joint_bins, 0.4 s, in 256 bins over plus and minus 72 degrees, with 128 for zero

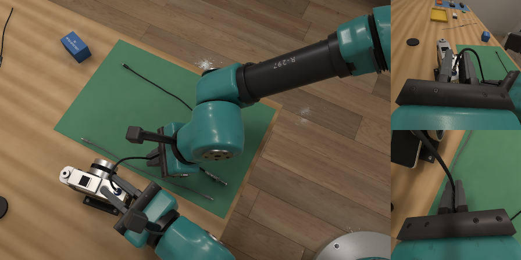R joints -3 62 67 155 -17 -9, 849 -67 46, 57 19 -80, 43 -90 10, 3. L joints -2 63 77 158 41 -6, 880 28 135, 94 -33 -7, -33 -94 -1, 16. Camera 710 102 712, 12 -36 -93, -95 -32 0

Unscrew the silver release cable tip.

128 128 128 128 128 128 0 130 129 116 85 122 164 42
